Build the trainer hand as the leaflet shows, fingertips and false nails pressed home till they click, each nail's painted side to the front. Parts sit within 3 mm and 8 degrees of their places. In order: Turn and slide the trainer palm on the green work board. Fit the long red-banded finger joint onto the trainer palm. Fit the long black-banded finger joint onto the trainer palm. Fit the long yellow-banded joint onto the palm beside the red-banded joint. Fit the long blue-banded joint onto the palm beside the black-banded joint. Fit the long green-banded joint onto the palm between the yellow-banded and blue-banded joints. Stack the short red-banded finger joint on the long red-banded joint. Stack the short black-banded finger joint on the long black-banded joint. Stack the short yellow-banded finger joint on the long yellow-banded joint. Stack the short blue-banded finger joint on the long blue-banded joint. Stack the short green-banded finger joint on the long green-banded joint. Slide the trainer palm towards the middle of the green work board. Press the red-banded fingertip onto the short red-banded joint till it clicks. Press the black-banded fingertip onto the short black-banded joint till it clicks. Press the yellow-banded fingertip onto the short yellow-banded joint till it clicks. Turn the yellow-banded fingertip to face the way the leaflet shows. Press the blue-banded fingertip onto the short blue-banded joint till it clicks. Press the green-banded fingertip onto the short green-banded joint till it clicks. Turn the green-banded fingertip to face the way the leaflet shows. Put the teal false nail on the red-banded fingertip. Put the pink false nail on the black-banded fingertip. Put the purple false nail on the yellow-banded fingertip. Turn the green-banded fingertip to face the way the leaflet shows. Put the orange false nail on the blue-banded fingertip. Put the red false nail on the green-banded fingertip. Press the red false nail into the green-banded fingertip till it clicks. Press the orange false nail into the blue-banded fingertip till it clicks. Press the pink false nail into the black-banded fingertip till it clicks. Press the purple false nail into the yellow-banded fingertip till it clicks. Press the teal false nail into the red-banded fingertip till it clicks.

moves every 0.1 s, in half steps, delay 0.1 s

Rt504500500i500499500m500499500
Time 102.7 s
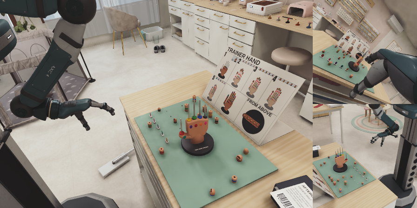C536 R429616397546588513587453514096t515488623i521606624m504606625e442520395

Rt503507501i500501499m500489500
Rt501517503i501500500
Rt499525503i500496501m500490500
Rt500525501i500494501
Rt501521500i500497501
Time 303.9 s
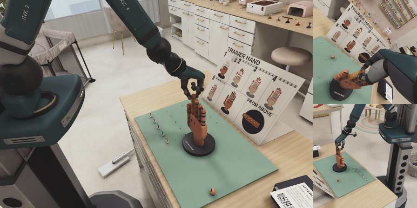C536 R517610412504600491593500536004t517534624i517560625m506544563e441485391

R494500503470456483500
R494502503470456481500
R494502503472458478500
R494502503474460476500
R494502501478468478500
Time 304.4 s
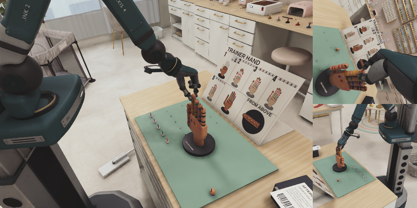C536 R517610412527592472573499569004t517533624i517560625m506544563e440485392

R496502500482476481500
R498502498489486489500
hold
R500500498
hold
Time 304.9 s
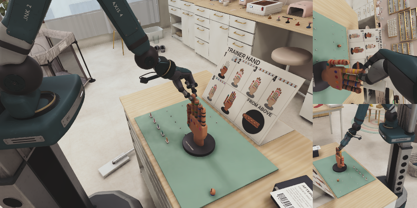C536 R516610412542585467561500579004t517534624i517560625m506544563e441486393

Rt499511497i501486495
Rt499505499i500494498
Rt500499500i500501500
Rt500497500i501503500
Rt500495500i500504500
R500500500i500503500
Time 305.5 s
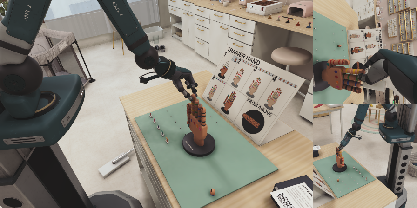C536 R516610412542585467562500579007t517531624i516563626m506544563e441486393

Rt500499500
Rt500499500i500502500m500499505
Rt499499500i499502500m500499507
R502498500509510507500m500499507
R504498498518524518500m500498504
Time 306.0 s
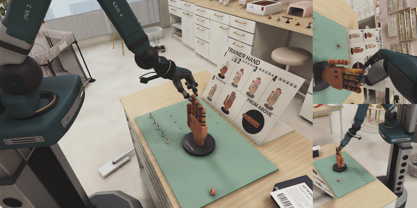C536 R516611412541585467562500578012t516528624i516566626m506543569e441485393

R508498495531542527500m500499503
R510496495539556533500m500500502
R507496493545566532500
R505498491548572526500m500501502
R503500490552574517500
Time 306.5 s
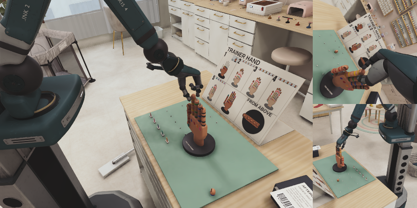C536 R517610412507599487590499543012t516528624i515567626m507542572e441485390

R503500490553574511500
R499502490553572503500m500501501
R497502490552568497500
R495502490546554494500
R495502492534538493500
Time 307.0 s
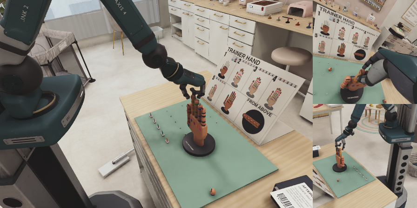C536 R517611411507595532598500480012t516528624i515567626m507543574e442485388

R498502496520522494500
hold
hold
hold
Rt499503501i500494500
R500500500500500500500
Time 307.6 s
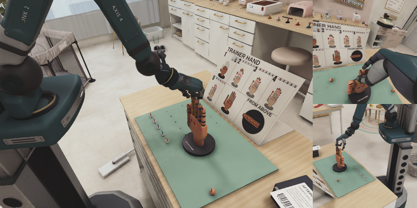C536 R517611411514590542594500467012t516528624i515567626m507544574e443486388

Rt500504501i500494500
Rt500506500i500494500
Rt500504499i500496499
Rt501509497i502490497m500500498
Rt501515495i502485494m500500497
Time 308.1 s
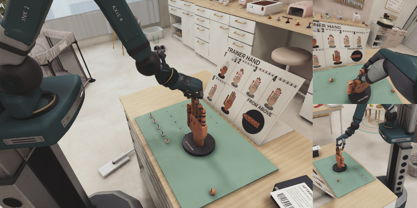C536 R517611411515590542594500467007t515531625i515561626m507544574e443486388

Rt501516495i503484494
Rt501517495i503483494m500500497
Rm500500497
R498498498496496500500m500500497
R500498500488488503500t500515495m500500497
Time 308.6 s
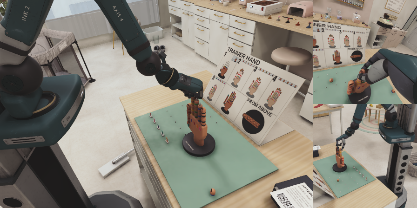C536 R517611411514590541595500467004t516533624i516560626m507544570e443486388

R502498500480480506500
R502498502472470506500m500500497
R502496502466462505500
R500496504464456503500m500500497
R500498504466454501500
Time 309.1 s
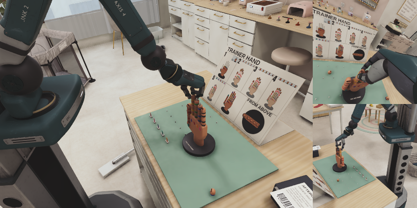C536 R517611411503597523600499491004t517533624i516559625m507544566e441485389

R500498504466454499500m500500497
R498498504468454497500
R498498502467454493500
R498500502469454491500
R496500502469454489500
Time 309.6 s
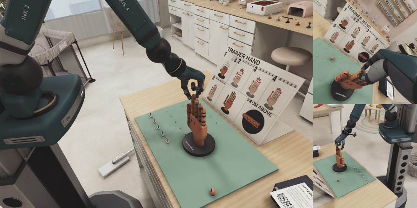C536 R517610412503600494595499532004t517533624i516560626m507544563e441485390

R496500502469454485500
R496500502470456483500
R494502501470456481500t497514495m500501500
R494502501472458476500
R494502501474464476500
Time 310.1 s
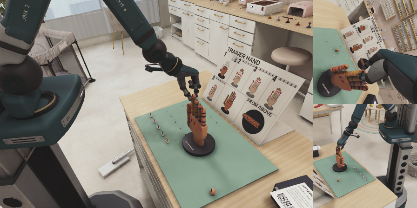C536 R517610412524593473575500566004t517533624i516560626m507544563e440485392

R496502498480472480500
R498502498487482485500
R500500496493490491500
hold
hold
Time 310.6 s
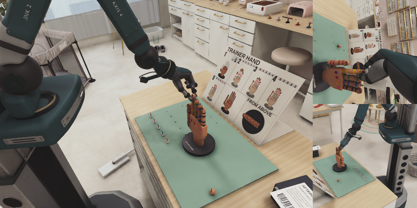C536 R516611412542585467562500578004t517534624i516560626m507545563e441485393

R500500498
hold
Rt496513496i503483494
hold
hold
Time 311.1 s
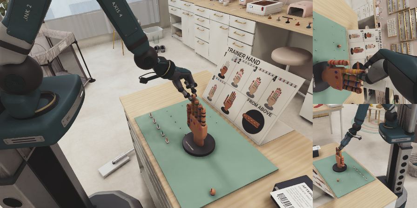C536 R516611412542585468562499579004t516534624i517560626m507545563e441485393

Rt499506498i500492497
Rt501500500i499500500
Rt501497500i499502500
Rt501496500i499504500
Rt500493500i499506499m500499503
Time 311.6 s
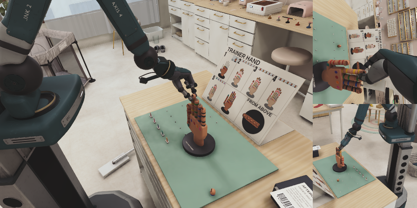C536 R516611412542585468562500579007t516532624i516563626m507545563e441485393

Rt499495500m500498504
Rt499497500m500499507
Ri500501500m499500506
R502498500507510507500i500499500m499500506
R506496497518524518500m499500505
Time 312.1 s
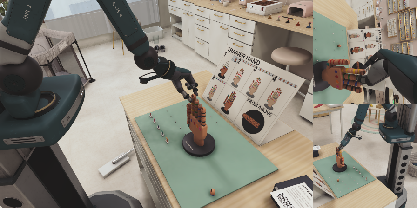C536 R516611412541585468562500578014t516527624i515568625m506543570e441485393

R510496495531542529500m500500502
R509496493541560534500m500500502
R507498491549572532500
R505498491552576525500
R503500492546568518500
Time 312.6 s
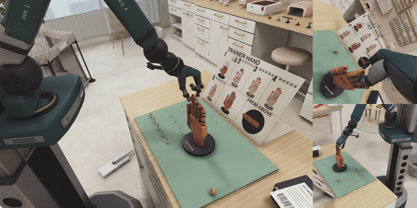C536 R517610411506599489592499540013t516527624i516567625m506543574e441485390

R503500494535552511500
R501500494522532504500
R500500496
hold
R500500500500500500500
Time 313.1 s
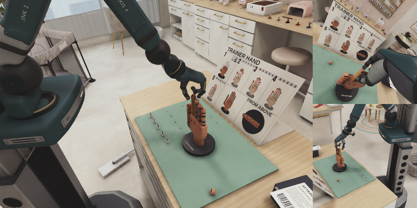C536 R517610411499599511600500508013t516527624i516567625m506543574e441485389

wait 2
Rt500504500i500496500
hold
Rt500504500i500496500
Rt500504500i500496500
Rt499503500i500496500
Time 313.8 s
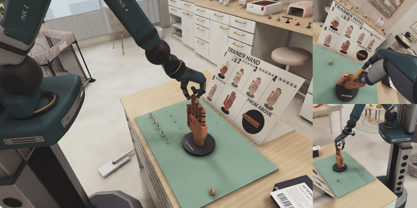C536 R517610411499599511600500508008t516530624i516563625m506543574e441485389

Rt499503500i500495500
Rt500504500i499500500
Rt500503499i500495499
Rt501509497i502490496m500500497
Rt502514495i503484494
Rm500500497
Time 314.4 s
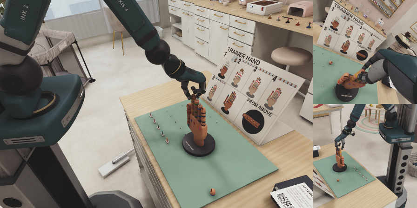C536 R517610411499599511600500508003t515534624i516560625m506543573e441485389

Rt501514495i502485495m500500497
R500500500502504500500m500500497
R500500498506508499500m500500497
R500500498510514499500t502514496m500500497
R498500498514520501500
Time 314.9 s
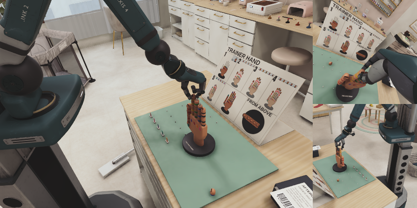C536 R517610411500599513600499504003t515534624i516560625m506543568e441485389

R498500498514520501500m500500497
R500500498512516499500
R500500498508510499500m500500497
hold
hold
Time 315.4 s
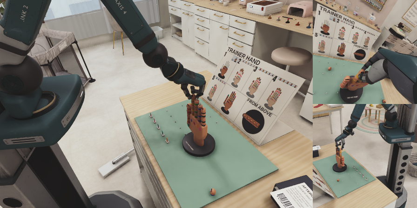C536 R517610411502597523600500490003t514534624i516560625m506544565e441485388

Rt502510497i502490497m500501499
Rt501503499i501497499m500500501
Rt500499500i500501500
Rt500497500i499503500
Rt500495500i499505500
Rt500494500i499506500m500499503
Ri500504500m500498504
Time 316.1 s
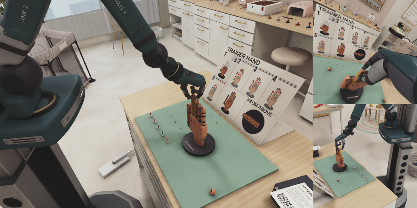C536 R517610411502597523600500491010t514529624i515565625m506543565e441485389

Rt501498500m500500507
hold
hold
Rm500500502
Rm500500502
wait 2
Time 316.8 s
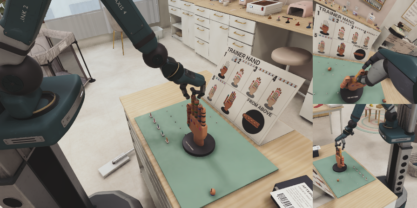C536 R517610411502597523600500491013t515527624i515567625m506543573e441485388

Rt500504500i500495500m500501501
hold
Rt500504500i500495500
Rt500504500i501495500
Ri501495500
Rt500503500i500496500
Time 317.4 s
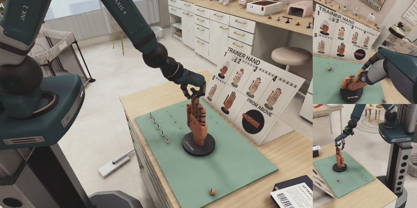C536 R517610411502597523600500490006t515531624i516561626m507544574e441485388

Rt500502499i500496498
Rt500508497i501490496m500500497
Rt501514495i502485494
Ri503485495m500500497
Rm500500497
Rt502513496m500500497
R500500500498498500500m500500497
R500500502492490501500m500500497
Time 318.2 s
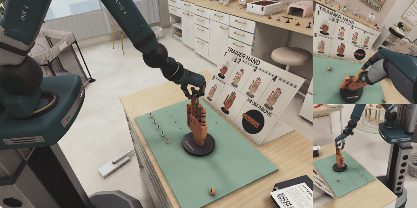C536 R517610411502597523600500491003t515533623i517559625m507544569e442485388

R500500504488482499500
R500498504486480499500m500500497
R498498504486482501500
Rm500500497
R498500502498496500500
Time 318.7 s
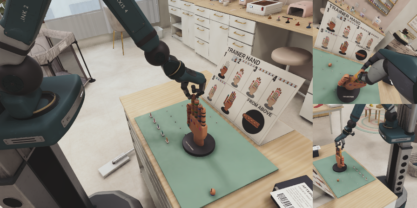C536 R517610411499599513600500505003t516533624i517559625m507544565e441485389

hold
Rm500501498
Rt501509497i501490496m500501499
Rt500503499i500497499m500500501
Rt500499500i500501500m500499501
R500500500t500496500i500503500
Rt500495500i500504500
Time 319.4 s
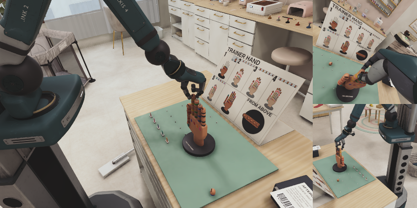C536 R517610411500599512600500505005t516532624i516561626m507544564e441485389

hold
Rt500499500i500504500m500500502
Rt500499501m500500506
Ri499502500
Rm500500506
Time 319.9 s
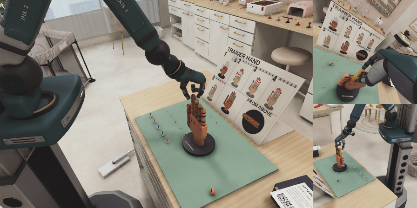C536 R517610411500599512600500505012t515528624i516566625m507544567e441485389

Rt500499500m500500502
Rm499500502
Rm499500502
hold
Rm500500502
R500494498m500500502
R499476494500500500500
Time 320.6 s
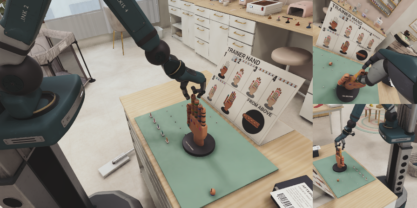C536 R517610411500599512600500505013t515527624i515567625m506543573e441485389

R501460486498500500500
R503462462496502498500
R504480437492504499500
R506510415490506499500
R510536407488506499500
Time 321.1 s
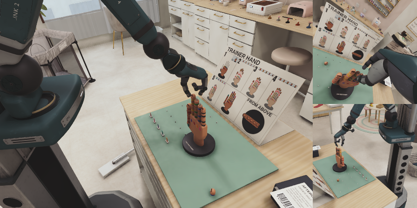C536 R518604402501600509600499503013t515527624i515567625m506543574e437482384

R510556405488506499500
R510564405488506499500
R508568407488506499500
R508572409488504499500
R508574411488504501500
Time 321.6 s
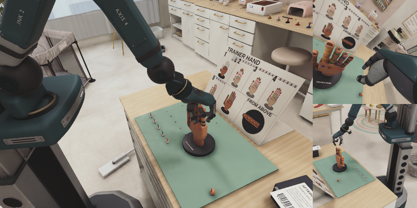C536 R520619378501600499600499498013t515527624i515567625m506543574e450491376

R508576413490506501500
R506576413490506501500
R506576413490504501500
R507576417490502501500
R506578427490502501500
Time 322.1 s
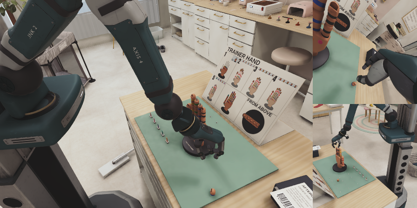C536 R522639356499599490600500494013t515527624i515567625m506543574e462506364

R502574454
R500562478
R499534492
hold
R500500498
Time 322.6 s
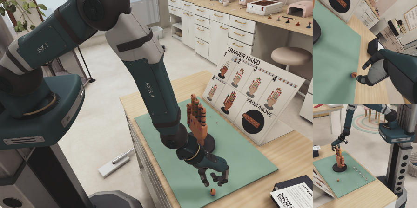C536 R523653348499599486600500493013t515527624i515567625m506543574e468517360

hold
R500500500500500500500
hold
R498504500
R500524500
R500544500
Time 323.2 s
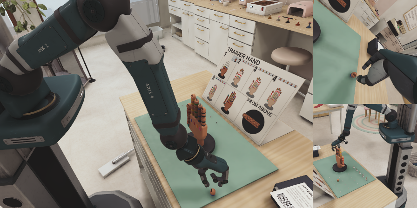C536 R522654348499599486600500493013t515527624i515567625m506543574e469519360

R500550500
R500542500
R500524500
hold
hold
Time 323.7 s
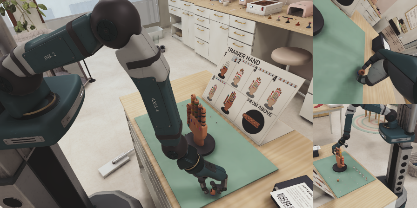C536 R523664348499599486600500493013t515527624i515567625m506543574e472526359

Rt500501500i500499500
Rt500505500i500495500
hold
Ri500495500
Rt500504500i500495500
Rt500504500i501495500
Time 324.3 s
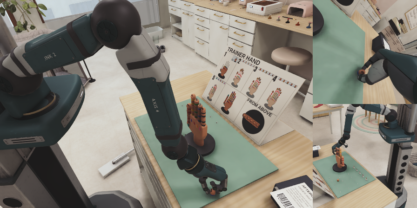C536 R523664348499599486600500493006t515531624i516562626m506543574e472526359

Rt500502500i500498500
Rt500503499i501496499
Rt500507498i501492497m500500497
Rt501510497i502489496
Rm500500497
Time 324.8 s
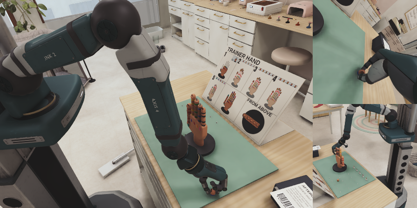C536 R523664348499599486600500493004t515532624i516559625m506544573e472526359

R500488502t501511497i501490497m500500497
R499470508500498500500m500500497
R500446522500496500500m500500497
R498428542500492500500
R499418556500488500500m500500497
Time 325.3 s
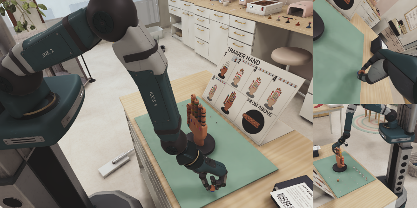C536 R523656351500599486600500495004t515533624i516559625m506544569e468517362

R498414562500486500500
R498412564500486500500
R498412564500486502500m500500497
R500412566500486502500
R500412566500486500500
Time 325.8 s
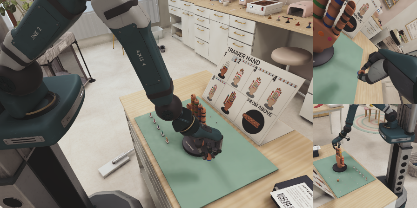C536 R522633367501599486600500508004t515533624i516559625m506544565e457498373

R498414568500486500500m500501498
R498416570500484502500
R499418574500484502500
R499422578500484500500
R497438581502484500500
